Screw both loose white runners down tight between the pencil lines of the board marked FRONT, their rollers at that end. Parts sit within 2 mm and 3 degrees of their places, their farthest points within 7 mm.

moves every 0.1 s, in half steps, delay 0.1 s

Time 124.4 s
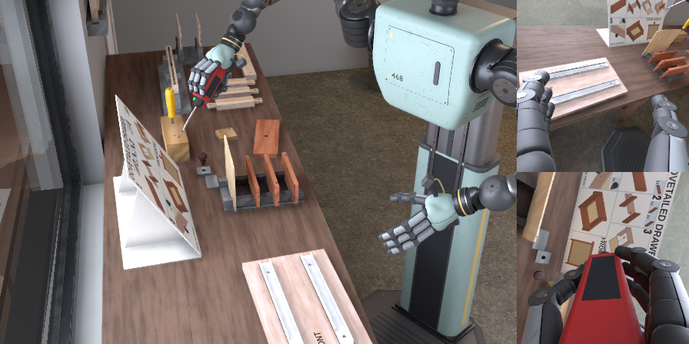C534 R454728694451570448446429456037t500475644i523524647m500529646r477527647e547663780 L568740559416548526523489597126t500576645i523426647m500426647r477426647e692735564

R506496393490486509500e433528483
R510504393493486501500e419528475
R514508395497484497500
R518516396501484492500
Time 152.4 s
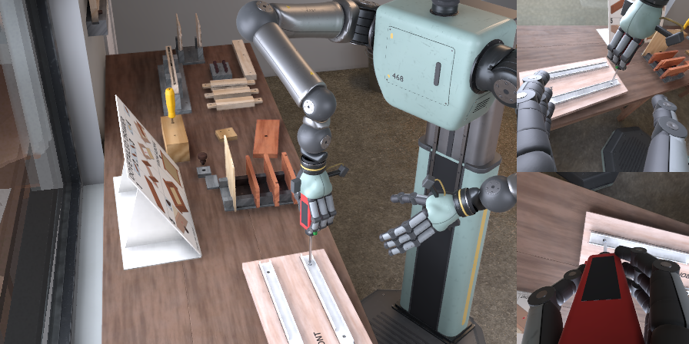C534 R523762590497600500552501414036t500476644i523524647m500529646r477528647e494657649 L568740559416547526523489597126t500576645i523426647m500426647r477426647e692735565

hold
hold
hold
R501506507
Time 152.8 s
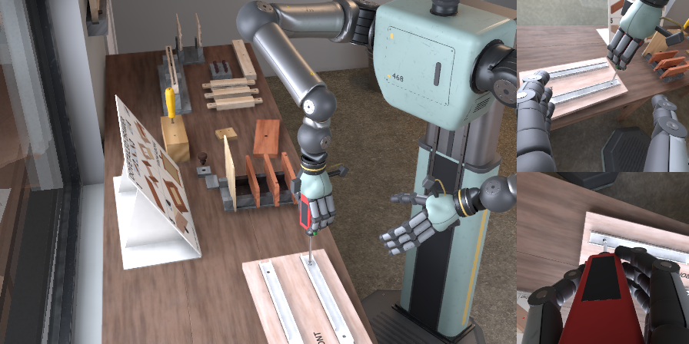C534 R523762590497600500552501414036t500476644i523524647m500529646r477528647e494657649 L568740559416547526523489597126t500576645i523426647m500426647r477426647e692735565

R500500509
R499496506
R500494504
R501494503
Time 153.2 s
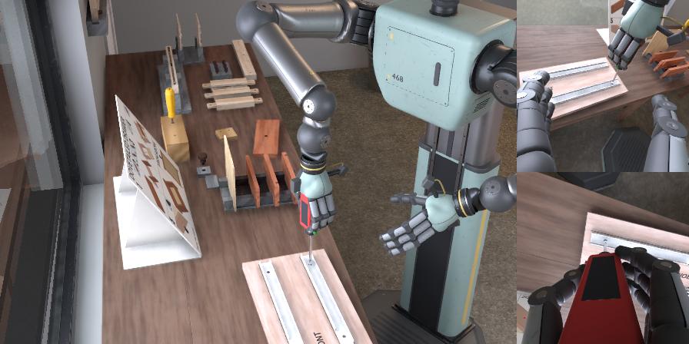C534 R523762590498600500552501414036t500476644i523524647m500529646r477528647e494657649 L568741558416548526523489597126t500576645i523426647m500426647r477426647e692735565

hold
R501498503
R501500503
R500502504
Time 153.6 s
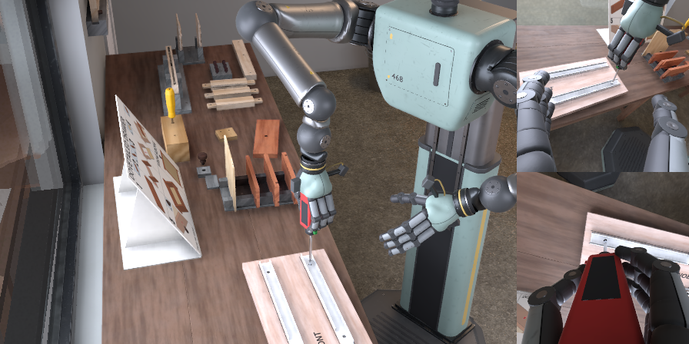C534 R523762590498600500552502414036t500475644i523524647m500529646r477528647e494657649 L568740559416548526523489597126t500576645i523426647m500426647r477426647e692735565

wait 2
R500502504
hold
R500504504
R500506504
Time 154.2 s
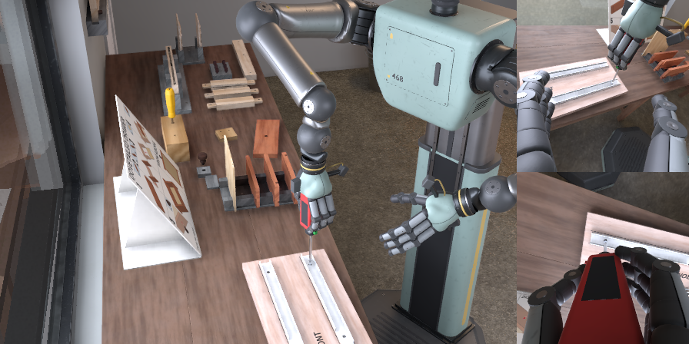C534 R523762590498600500552501414036t500476644i523524647m500529646r477528647e494657649 L568740559416547526523489597126t500576645i523426647m500426647r477426647e692735565

hold
R500508504
R500510504
R500512504
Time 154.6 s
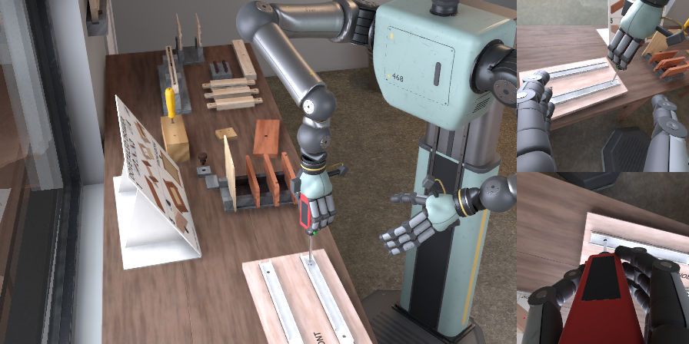C534 R523762590498600500552501414036t500476644i523524647m500529646r477528647e494657649 L568740559416547526523489597126t500576645i523426647m500426647r477426647e692735565

hold
hold
hold
hold
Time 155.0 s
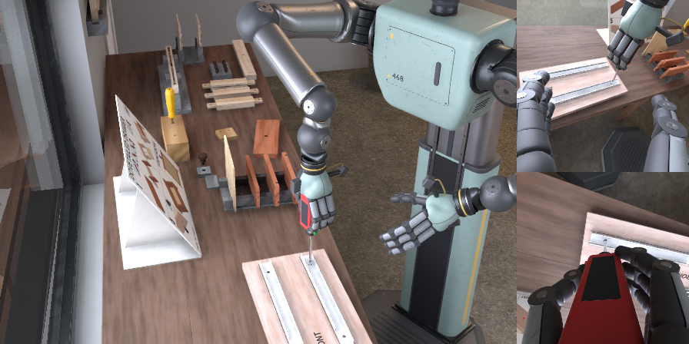C534 R523762590498600500552501414036t500476644i523524647m500529646r477528647e494658649 L568740559416547526523489597126t500576645i523426647m500426647r477426647e692735565

hold
hold
R502510505
hold
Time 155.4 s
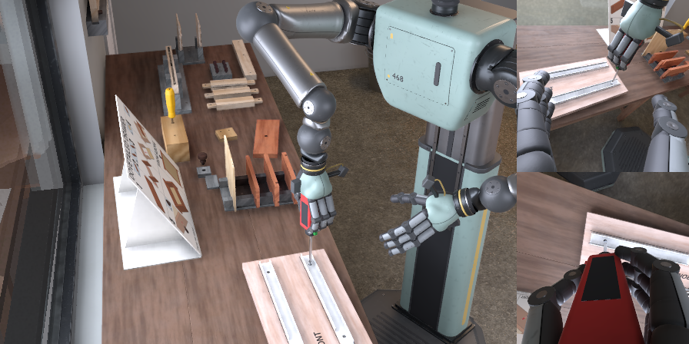C534 R523762590498600500552501415036t500476644i523524647m500529646r477528647e494658649 L568740559416547526523489597126t500576645i523426647m500426647r477426647e692735565

R500510504
R500512504
hold
hold
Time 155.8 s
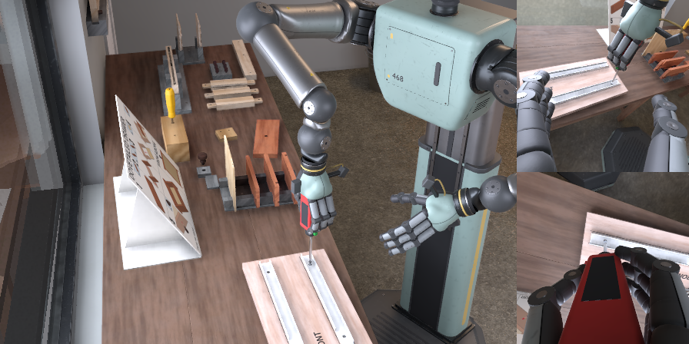C534 R523763590497600500552501415036t500476644i523524647m500529646r477528647e494658649 L568740559416547526523489597126t500576645i523426647m500426647r477426647e692735565

R500512504
R500514504
hold
hold
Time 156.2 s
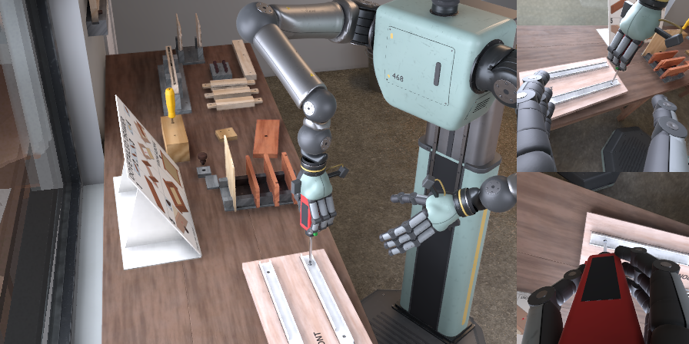C534 R523763590497600500552502415036t500476644i523524647m500529646r477528647e494658649 L568740559416547526523489597126t500576645i523426647m500426647r477426647e692735565

R499514506
hold
R500514504e502506495
R500516504e503506493
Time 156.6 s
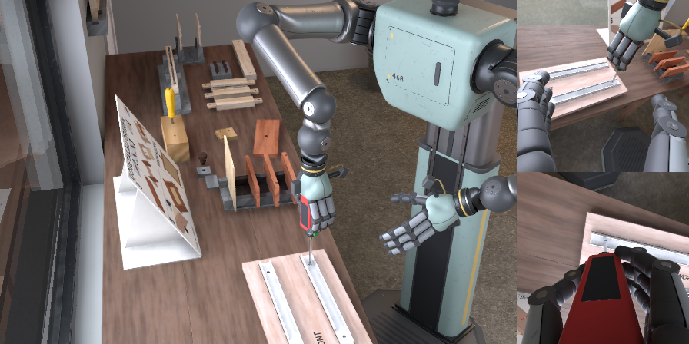C534 R523763590497600500552501415036t500476644i523524647m500529646r477528647e494658649 L569740559416547526523489597126t500576645i523426647m500426647r477426647e692735565

Re503508493
hold
R499516506
R499516506
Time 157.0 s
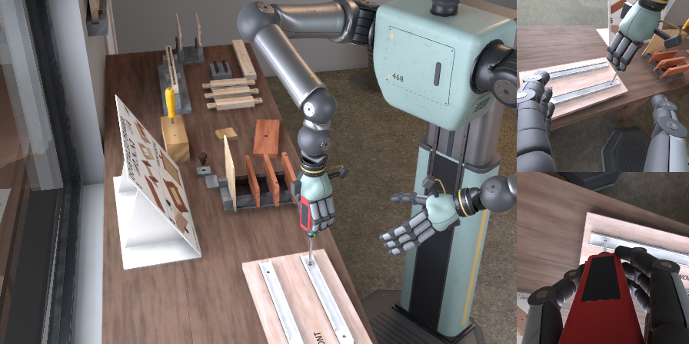C534 R523763590497600500552502415036t500475644i523524647m500529646r477528647e494658648 L569740559416547526523489597126t500576645i523426647m500426647r477426647e692735564

R499516506
R500518504
hold
hold
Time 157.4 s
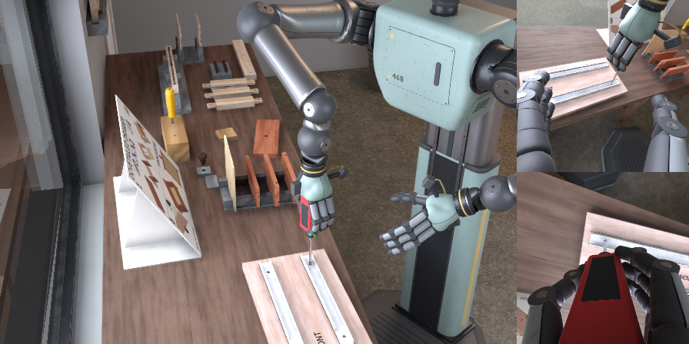C534 R523764590497600500552501415036t500475644i523524647m500529646r477528647e494658648 L569740559416547526523489597126t500576645i523426647m500426647r477426647e692735564

R499518506
R499518506
R499518506
R500520504
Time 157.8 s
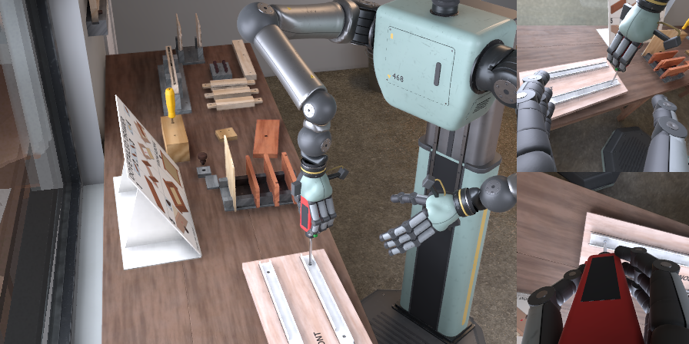C534 R523764590497600500552501415036t500475644i523524647m500529646r477528647e494658648 L569740559416547526523489597126t500576645i523426647m500426647r477426647e692735564

hold
hold
R499520506
hold
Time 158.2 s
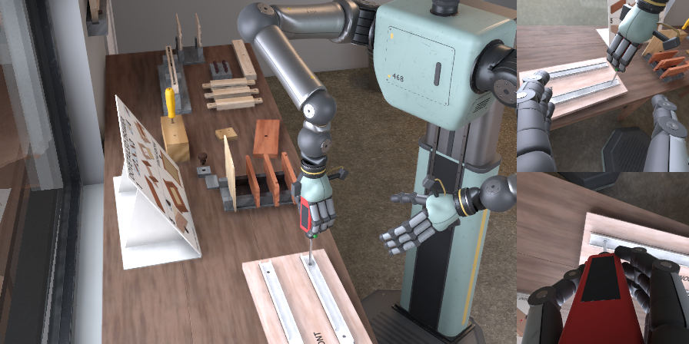C534 R523764590497600500552502415036t500475644i523524646m500529646r477528647e494658648 L569740559416547526523489597126t500576645i523426647m500426647r477426647e692735564

R499520506
hold
R500522504
hold
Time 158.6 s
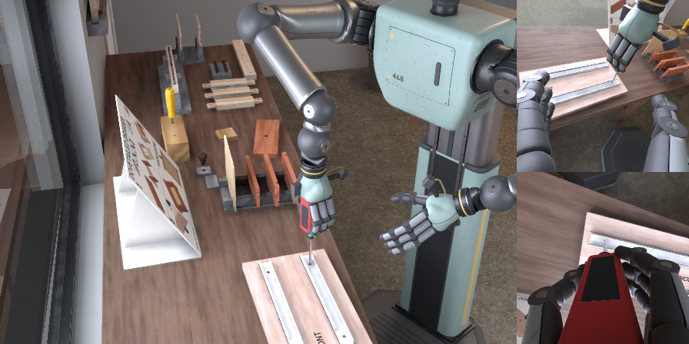C534 R523765590497600500553501415036t500475644i523524646m500529646r477528647e494659648 L569740559416547526523489597126t500576645i523426647m500426647r477426647e692735564

hold
R499524506
hold
hold
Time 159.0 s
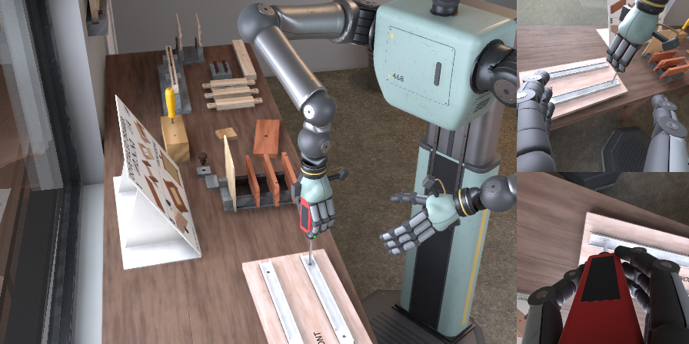C534 R523765590497600500553502415036t500475644i523524646m500529646r477528647e494659648 L569740559416547526523489597126t500576645i523426647m500426647r477426647e692735564

R499524506
hold
R499524506
R500526504
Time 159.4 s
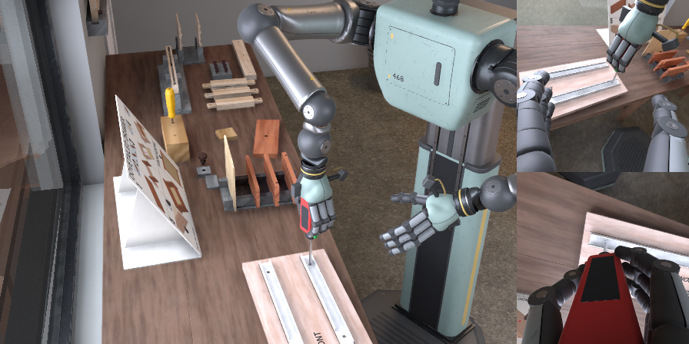C534 R523765590497600500553501415036t500475644i523524646m500529646r477528647e494659648 L569740559416547526523489597126t500576645i523426647m500426647r477426647e692735564

hold
R501526507
hold
R499528506
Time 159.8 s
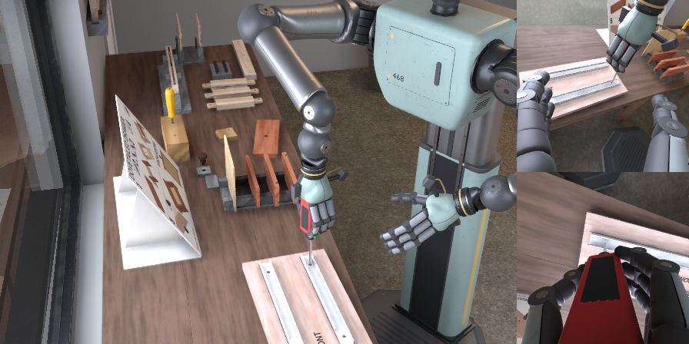C534 R523765590497600500553502415036t500475644i523523646m500529646r477528647e494659648 L569740559416547526523489597126t500576645i523426647m500426647r477426647e692735564

hold
hold
R499530506
hold
R499532506
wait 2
R499510506
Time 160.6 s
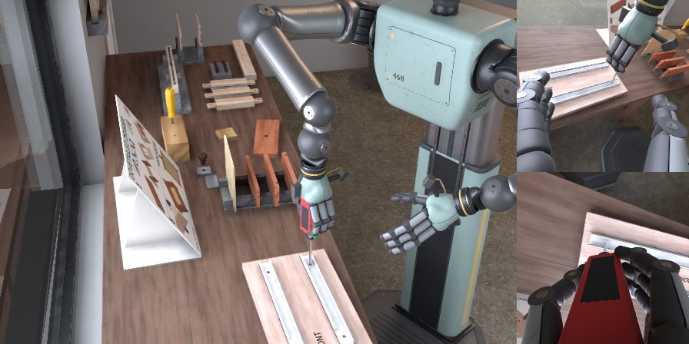C534 R523765590497600500553502415036t500475644i523523646m500529646r477528646e494659648 L569740559416547526523489597126t500576645i523426647m500426647r477426647e692735564

R499488506
R499462506
R499438508500504500500e502460514
R493426521495506502500e493452534
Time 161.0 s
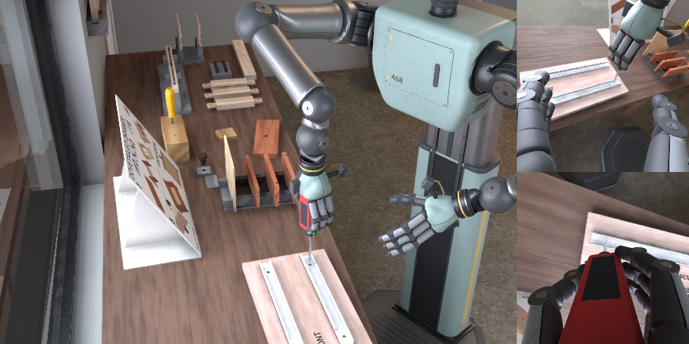C534 R522761591498600501552502415036t500475644i523524647m500529646r477528647e494658649 L568741558416548526523488597126t500576645i523426647m500426647r477426647e692735564

R478428539490508502500e479458561
R458438560486512502500e462470595
R443450580480518504500e456478623
R438458590478520505500e462486639
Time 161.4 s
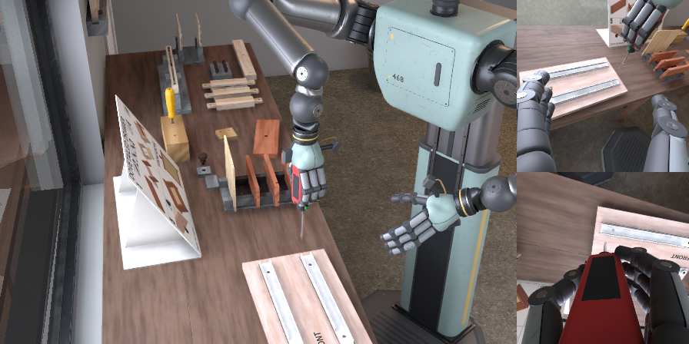C534 R517747600496600492545495411036t500475644i523524647m500529646r477528647e489649663 L569740558416547526523489597126t500576645i523426647m500426647r477426647e692735565

R440458589478518505500e473494644
R440456589480518506500e483504652
R441456588480518506500e495514653
R439458587480520506500e507524661
